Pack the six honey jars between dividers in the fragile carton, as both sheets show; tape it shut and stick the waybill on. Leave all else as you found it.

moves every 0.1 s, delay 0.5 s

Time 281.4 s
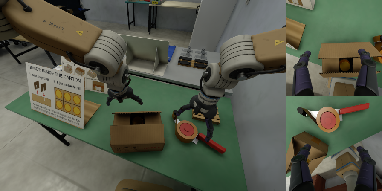C547 R556611311497600493563496423126t500426646i500572647e592509282 L483605335498594534600500505126t500575646i500426647e440509305

R502517510501468503500e500518505
R499517510502468504500e498518505
R497517511503468504500e501519504
R495517511503468504500e500520504
R494515510503470504500e499515503
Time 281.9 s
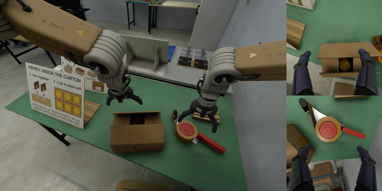C547 R563621317506600493594492466126t500428646i500572646e591520287 L483605335498594534600500505126t500575646i500426647e440509305

R496509506503481503500e499506501
hold
hold
hold
R500498499500500500500
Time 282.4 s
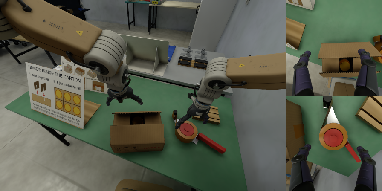C547 R562630323502600498597499523126t500428646i500572646e591529289 L482605335498594534600500505126t500575646i500426647e440509305

hold
R500501499
R500513498
R500527498e496525504
R499534498e496533503
R499533498e495531502
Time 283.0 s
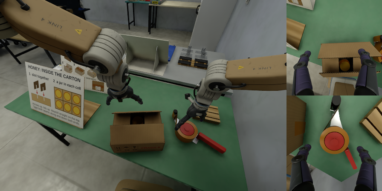C547 R561631324500600500594500534126t500428646i500572646e591530289 L482604335498594534600500505126t500575646i500426647e440508305

R500527498
R500519499
R500509498
R500503498
hold
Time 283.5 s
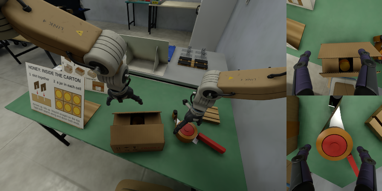C547 R561643324500600500594500534126t500428646i500572646e590538290 L483605335498594534600500505126t500575646i500426647e440508305

Rt500505500i500495500
hold
Rt500505500i500495500
Rt500503500i500495500
Rt500503500i500495500
Rt500503500i500495500
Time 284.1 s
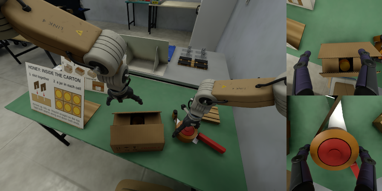C547 R562651324500600500594500534122t500431646i500569647e588546291 L482605335498594534600500505126t500575646i500426647e440508305

Rt500503500i500495500
Rt500503500i500495500
Rt500503500i500495500
Rt500503500i500501500
hold
Rt500508501i500485501
Rt500518502i500468500
Rt500526501i500457497
R499497499
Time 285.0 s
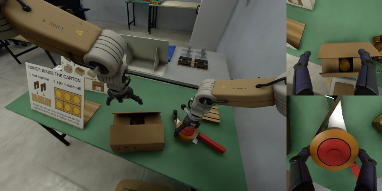C547 R562651324500600500594500534104t500439646i500560647e588545291 L482605335498594534600500505126t500575646i500426647e440509305

R499489499t500527500i500458496
R499478499
R500464499
R501453498
R500448499
R500451499
R499469498
hold
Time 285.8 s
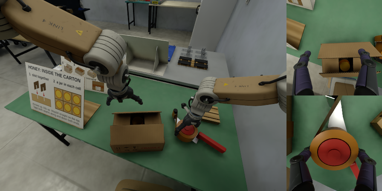C547 R561647324500600500594500534099t500442647i500557647e589543290 L482605335498594534600500505126t500575646i500426647e440508305

hold
hold
hold
R500497499
R499492497500503500500 L502492500501494496500t500488500i500512500
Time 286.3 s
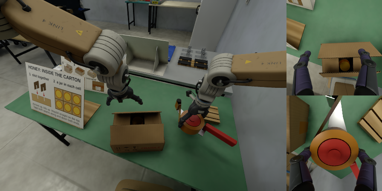C547 R561626324499600501594500534099t500442647i500557647e593528288 L482605335498594534600500505126t500575646i500426647e440508305

R497484494500509501500 L507482502502484490500t500487500
R495477491500513502500 L511474503502476485500t500488500i500511500
R494475489500514501500 L512472502502473483500t500492500i500510500
R495475489500513501500 L511473502501473482500t500494500i500511500
R495475489499512500500 L510475501499474482500t500495500i500511500
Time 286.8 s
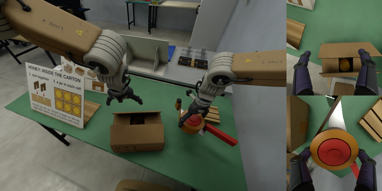C547 R561625324500600500594500533099t500442647i500557647e593528288 L483605335498594534600500506126t500574646i500426647e440508305

R495475489499512500500 L510476501497473482500t500495500i500511500
R494474488500511499500 L509477500496473482500t500494500i500504500e490495497
R495475488500510499500 L508479499496473482500t500493500i500504500
R495474488500510499500 L507480499495474482500t500492500i500504500
R495474488501509499500e496480493 L507481499494474482500t500501500i500506500
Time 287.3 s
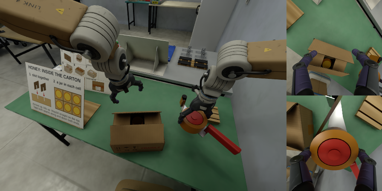C547 R559615320497600501599503512099t500442647i500557647e597523286 L488593337509592538585473546094t500557646i500446647e435505303

R495473488501509498500e495477492 L507481499493474482500t500493500i500518498
R495473488502508498500e494477491 L507481499493474482500t500498500i500501500
R495473487502507498500e494476489 L508480500492474482500
R495473487503507498500e494476488 L509479500492475481500
R495471487504507498500e495479488 L510476501493476481500i500496500
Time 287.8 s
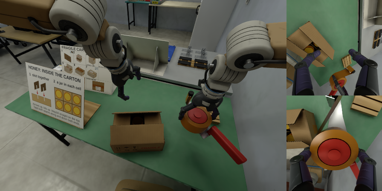C547 R557603314498600502600502492099t500442647i500557647e598516283 L493582337520590538541457580076t500547646i500454647e429503302

R495470486505507498500e495477486 L511471502493477479500
R495469484505507498500e494473481 L513465503494477478500t500499500
R494469483506508499500e495474480 L514457503495479477500
R495470481507508499500e498479480 L516449502497482476500
R497471481508508500500e500482481 L517442501500485476500
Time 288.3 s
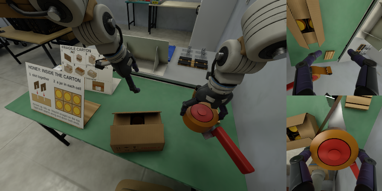C547 R554590309502600507598500478099t500442647i500557647e597504277 L498572338532587538487464592071t500545646i500457647e424503301

R498475482508508500500 L516439499502488477500
R499482487506506500500 L512451498503492483500
R499491493 L505477498502497492500
L502493499
L500499500
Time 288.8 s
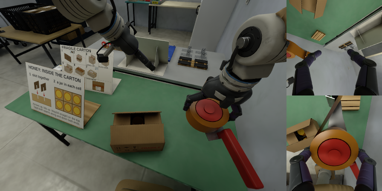C547 R552575301506598518594501465099t500442647i500557647e596491268 L506550340550574546444487582071t500544646i500456647e419501299

hold
hold
hold
R500497497 L500499497
hold
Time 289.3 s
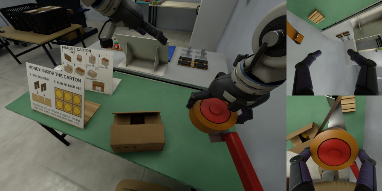C547 R552570297507597525591504459099t500442647i500557647e596486263 L510535341558562553435496576071t500544646i500456647e417499297

hold
L500499498
hold
hold
B498503496
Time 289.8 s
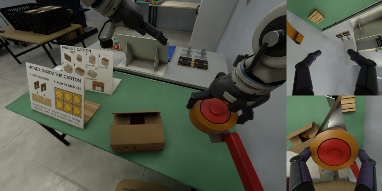C547 R552570297507597525591504459099t500442647i500557647e596486262 L510535340558562553435496576071t500544646i500456647e417499296

B496510490
B493517483
R496497498500500500500 B489525476
B486531470
B484538464
B483543458
R499498499 B481548453
B479553450
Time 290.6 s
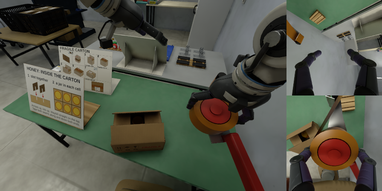C547 R551570297506597525591504459099t500442647i500557647e595486262 L510535340558562553435496576071t500544646i500456647e416498296

B478556447
B477559443
B476559443
B475562441
B476561442
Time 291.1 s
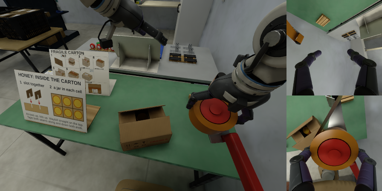C547 R551570297506597525591505459099t500442647i500557647e596486262 L510535340558562553435496576071t500544646i500456647e416499296

B478558445
B478556447
B479554449
B481548454
B483542459
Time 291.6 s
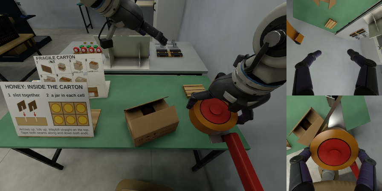C547 R551570297506597525591505459099t500442647i500557647e596486262 L510535340558562553435496576071t500544646i500456647e416499297

B485536465
B487530471
B490523478
B494515485
B497508492
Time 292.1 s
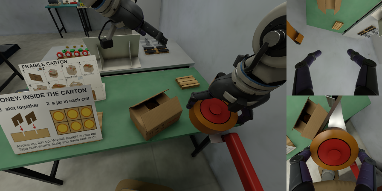C547 R552570297507597525591504459099t500442647i500557647e597486263 L510535340558562553435496576071t500544646i500456647e417499297

hold
hold
hold
hold
R499498498 L499499498
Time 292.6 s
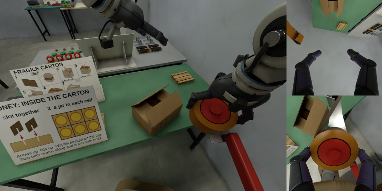C547 R552570297507597525591504459099t500442647i500557647e597486263 L510535340558562553435496576071t500544646i500456647e418499297

R500502498e502509506 L500503499e502510505
R500508499e503520510 L500510499e504521509
R501515499e503529511 L500517499e504530510
R500521499e503533512 L500522499e504534510
R500526499e502535514 L500526499e504536511
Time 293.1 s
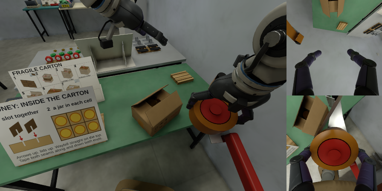C547 R552570297506597525591504459099t500442647i500557647e596486262 L510535340558562553435496576071t500544646i500456647e417499296

R499525499e501533512 L500526499e504534509
R500522498e501530509 L500523499e503530507
R500520498e501528507 L500521498e503528506
R500519498e501526506 L500520498e503528506
R500519498e500524504 L500520498e503528506
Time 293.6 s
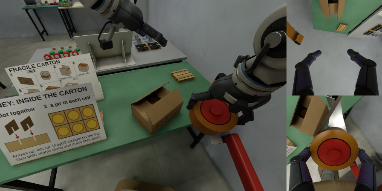C547 R552570297506597524591504459099t500442647i500557647e597491266 L510536340558562553435496576071t500544646i500456647e418504300

R499518499e500522502 L500519499e503526505
R499518499e500522502 L500519499e503526505
R500519498e500522502 L500520499e504527505
R500518498e501521501 L500519498e504526505
R500517498e501521501 L500519498e504527505
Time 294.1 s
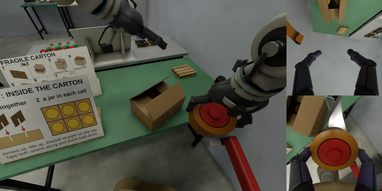C547 R551572296506597525591504459099t500442647i500557647e598495270 L510537339558562553435496576071t500544646i500456647e419507302

R500514499e500520499 L500515498e505525505
R500507499e500513499 L499507499e505518504
Re500506500 L500501498e504510503
hold
L500500498
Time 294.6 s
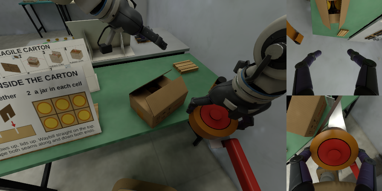C547 R551571294506597525591504459099t500442647i500557647e598495269 L510537337558562553435496576071t500544646i500456647e420509303

hold
hold
R504493509503510508500e515497489 L501506500499501501500e497502500
R509488520505521516500e528495478 L501513501e495502500
R511485526505526521500e533497474 L502516502498502501500e493502499
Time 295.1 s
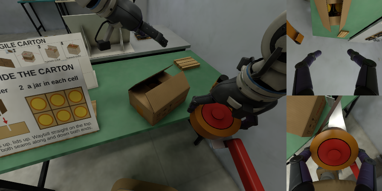C547 R551569293506597525591504459099t500442647i500557647e598493268 L510534336558562553435496576071t500544646i500456647e422510303

R510485525503525521500e531505482 L501514501498502501500e493501499
R509485526502524522500e530514490 L499513502e494502500
R508486527500524523500e529520494 L498513501499501501500e495504501
R508487528499523523500e525522496 L498513502e495505501
R508487530498522523500 L497511502499501500500e496505501
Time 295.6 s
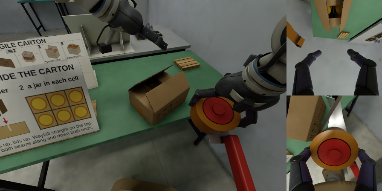C547 R553567297500596527583515447099t500442647i500557647e603492264 L510538337558563552435496576071t500544646i500456647e421510303

R508487533497522525500 L496510501499500500500e495505501
R509488536497521525500 L495510501
R510489538497520525500 L495509501
R511489542496519526500 L495508501
R513491544496518527500 L496509501501499500500
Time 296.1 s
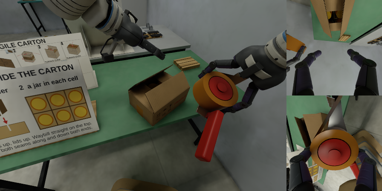C547 R556561312476591534541541419099t500442647i500558647e618499258 L510545338558565549437497578071t500544646i500456647e418511303

R515492548497519528500 L496509501
R516495551498519528500 L496509501501499500500
R517498554498518527500 L496510500501499500500
R517502555499518528500 L498511500501499499500
R514504554500517529500 L499512500501499499500
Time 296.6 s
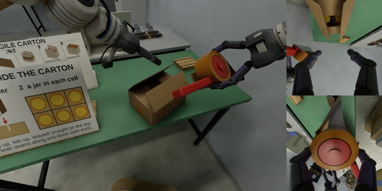C547 R561556332451577541489541410099t500442647i500558647e626511259 L508551339558565549437498578071t500544646i500456647e415513303

R510507551500517529500 L501515499501499499500
R505509547499516530500 L502518498500499499500
R497509540499514531500 L503520497
R490508532499511531500 L503521497499500499500
R483505524498509532500 L503524497498501499500
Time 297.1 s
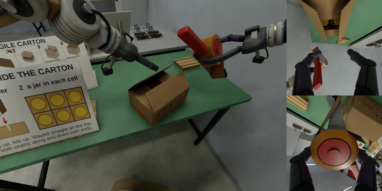C547 R569554360435551556445519419099t500442647i500558647e627526265 L506556340557564551436497576071t500544646i500456647e414517304

R481501516498507530500 L502523498498500499500
R485498507499504520500 L501514498
hold
hold
R498497498501500500500
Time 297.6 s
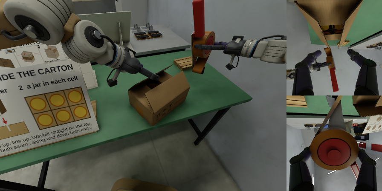C547 R571559384433518572426480436099t500442647i500557647e620547274 L508566340557564551435498576071t500544646i500456647e415523306

hold
R498498498
hold
hold
hold
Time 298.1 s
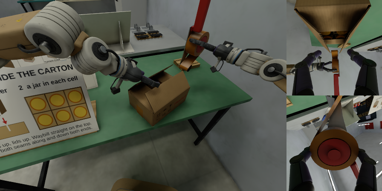C547 R567560388435501576431457441099t500442647i500557647e615557276 L509573340558564550435500576071t500544646i500456647e415528307

hold
R498497499 L498498499
L498498500
hold
R499497498
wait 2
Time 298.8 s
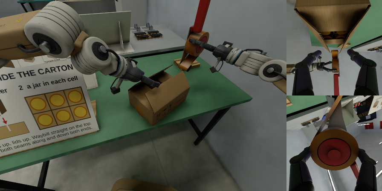C547 R566560388435500576431458441099t500442647i500557647e615557276 L509573340558564550435500576071t500544646i500456647e415528307

R497509497 L500512498
R496521495 L501526498499501500500
R495528495 L502533499
R495526495 L501532499e498522502
R495526494 L501530498
R495526494 L500528497
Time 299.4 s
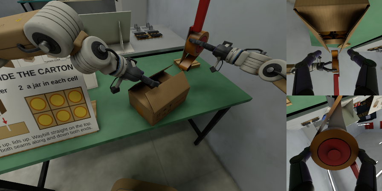C547 R566560388435500576431458441099t500442647i500557647e615557276 L509573340558564550435500576071t500544646i500456647e414528307

R494525494500501500500 L500524498
R492520493 L499519499
R490511492 L498513499t500501500
R489505491 Lt500502500
R487500489 Lt500503500
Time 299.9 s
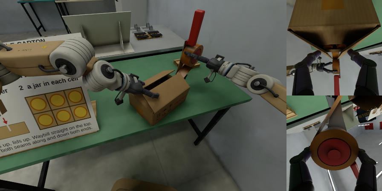C547 R564575387435500576431458441099t500442647i500557647e613564275 L510589340559564549435500576072t500544646i500455647e414538309

R487499488 Lt500504500
R492498492 Li500498500
R494496495 Lt500504500
R495488497 Lt500504500
R496480498 Lt500505501i500497501
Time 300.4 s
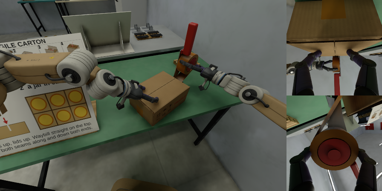C547 R560583383436500577431458442099t500442647i500557647e612571273 L510594340559564550435500576068t500542646i500457646e414544309

R496475498e504488503
R497475498e505487502 L498505499t500506501i500496501
R496476498
R496478497500499501500
R494480496501499500500 Lt500506500i500495501
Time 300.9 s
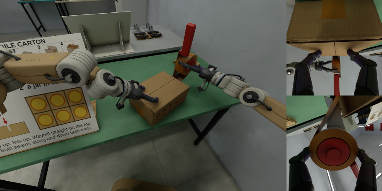C547 R558581381436500577430459441099t500440646i500556647e614571271 L510594340559564550435500576069t500543645i500457646e413544308

R493485495501500499500 Lt500507500
R491489494501500498500
R490493492502500498500 Li500494500
R488495490502500498500
R484496486502499498500
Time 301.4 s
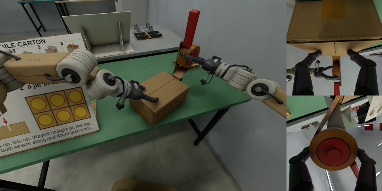C547 R558571381436500576430461441099t500440646i500556647e617566272 L510594340559564550435500576069t500543646i500458646e413544309

R477498481501499498500
R473501478501500498500 Li500494501
R474501479501500498500 Li500493501
R474500478502500498500
R474500478502500497500
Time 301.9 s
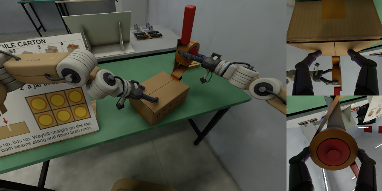C547 R554566378436499577427467440099t500440646i500556647e619565271 L510594340559564550435500576071t500545646i500457646e413544309

R475500478502499497500 L498502498
R479500482502499497500 L493488497
R482500485502500497500e498500502 L488472496499501501500t500503500i500498500
R484500486502500497500e497500502 L484463503500506500500t500493500i500511499
R485500487502500497500 L483469510500512500500t500484499i500524497
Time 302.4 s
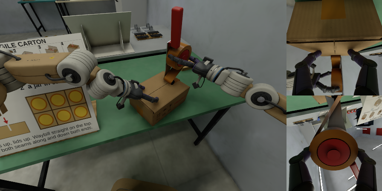C547 R541565367436499577427471438099t500441646i500556647e620567269 L510594340559564550435500576072t500545646i500457647e414544309

R486500488502500497500 L482474517500516500500t500497500i500501500
R485500488502499497500 L481478520500518500500t500502500
R486500487502499497500 L481479522500519500500
R487500488 L482479522500519500500
R492501492501500499500 L482479522500519500500
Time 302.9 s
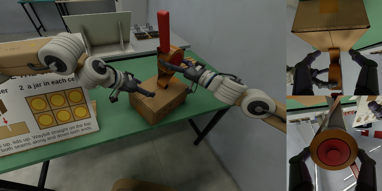C547 R532565359436499577425477437099t500441646i500556647e619569268 L505584341561564546440501580071t500546646i500458647e409538307

R497501496501500499500 L483481520500518500500
L490487512500511500500
L497495503500504500500
hold
R500501499
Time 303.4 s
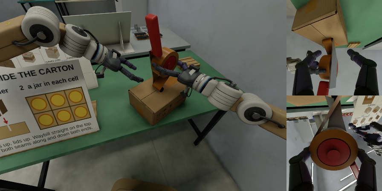C547 R525565353435500576425482436099t500441646i500556647e618571269 L496574351572565524468501595071t500544646i500456647e400535303

hold
hold
L501499498
hold
hold
hold
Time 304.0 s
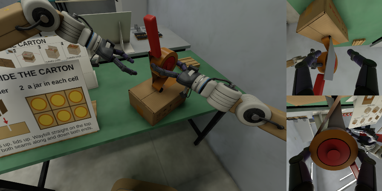C547 R525565353435499576425482436099t500441646i500556647e618571269 L492570355575565514482501598071t500544646i500456647e403531303

L494492508500508500500
L487485517500515500500
L484482521500518500500
R500501499 L485482519500517500500e559469508
R492501492502500497500 L489483513501511500500e547479504
R481501483504500494500 L494490504502505501500
R473501476506500492500
R471502476506500492500 L499500498
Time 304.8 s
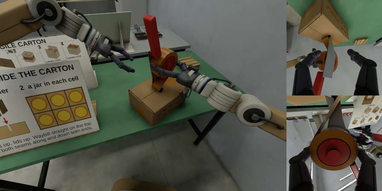C547 R524565353435499576425483436099t500441646i500556647e618571269 L490568359576565505492501600071t500544646i500456647e409527305

R472502476506500492500
R472502476506500492500
R472503476506500492500e480511506
R472503476506500493500e479511506
R472503476506500493500e476513505
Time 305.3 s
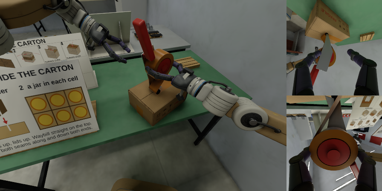C547 R518564347436499576424491436099t500441646i500556647e615573270 L485562364576565493509500600072t500544646i500456647e425518307

R473502477505500493500
R478503481505500493500
R486503487505500494500
R490504490505500495500
R492504491504500495500
